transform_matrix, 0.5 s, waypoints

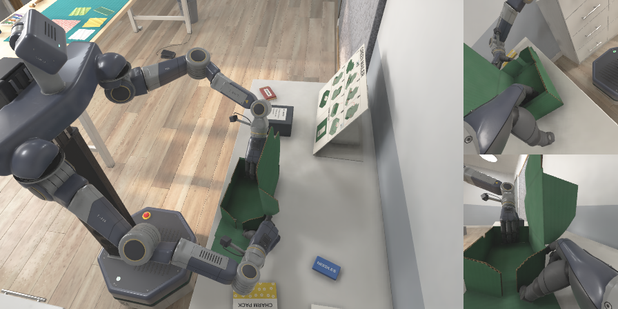R 626 -87 26, -27 65 -71, 61 69 40, 53, tips 30 0 122, 15 93 126, 6 44 74, -10 40 66, -22 40 59. L 564 157 24, 1 3 -100, 5 100 3, 70, tips 15 -5 125, 21 -90 126, 4 -90 125, -13 -90 121, -27 -91 108. Base. Camera 726 -608 973, -20 64 -74, 97 21 -8
right matrix: -0.749 0.606 -0.270 0.626 0.323 0.689 0.649 -0.087 0.579 0.399 -0.711 0.026; gripper: 0.053; thumb: 0.030 0.000 0.122; index: 0.015 0.093 0.126; middle: 0.006 0.044 0.074; ring: -0.010 0.040 0.066; little: -0.022 0.040 0.059
left matrix: -0.999 0.052 0.006 0.564 0.052 0.998 0.034 0.157 -0.004 0.034 -0.999 0.024; gripper: 0.070; thumb: 0.015 -0.005 0.125; index: 0.021 -0.090 0.126; middle: 0.004 -0.090 0.125; ring: -0.013 -0.090 0.121; little: -0.027 -0.091 0.108
base: 0.000 0.000 0.000

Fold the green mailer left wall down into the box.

right matrix: -0.764 0.592 -0.258 0.622 0.316 0.692 0.649 -0.085 0.563 0.414 -0.715 0.012; gripper: 0.062; thumb: 0.014 -0.009 0.120; index: 0.016 0.091 0.126; little: -0.021 0.040 0.059
left matrix: -0.998 0.063 0.002 0.570 0.063 0.997 0.039 0.162 0.001 0.039 -0.999 0.022; gripper: 0.068; thumb: 0.015 -0.010 0.125; index: 0.021 -0.093 0.126; middle: 0.004 -0.091 0.125; ring: -0.012 -0.090 0.121; little: -0.027 -0.084 0.109
base: 0.000 0.000 -0.001
